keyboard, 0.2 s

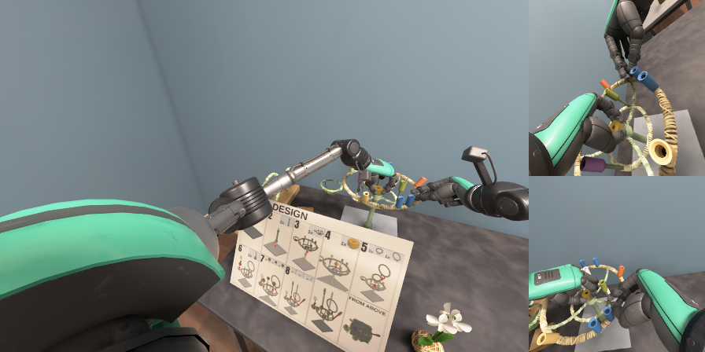R 401 363 419, -46 70 55, 77 0 64, 0, tips 14 41 120, 26 54 127, 5 51 126, -10 42 57, -22 41 52. L 351 409 512, 20 97 14, -98 19 4, 13, tips 18 -34 123, 23 -58 123, 7 -67 126, -10 -43 56, -22 -42 50. Base. Head 48 28. Camera 608, -5 53 85, 100 9 0

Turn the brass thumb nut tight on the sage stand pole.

R> thumb 4 26 -14 index -5 -14 -8 middle -1 -14 -9 L> x13 thumb -1 1 1 index 1 -1 1 middle 1 -1 1
